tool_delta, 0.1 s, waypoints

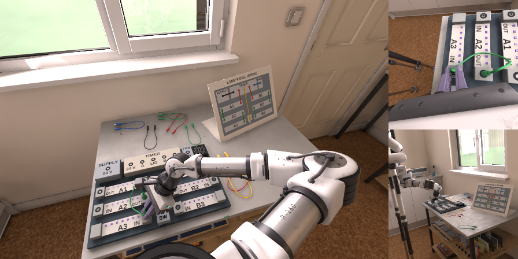R -163 616 233, -52 79 -32, -52 0 85, 11. Base. Camera 672, 0 69 72, 100 0 0

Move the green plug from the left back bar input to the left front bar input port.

R499501499500500499515 B500500500
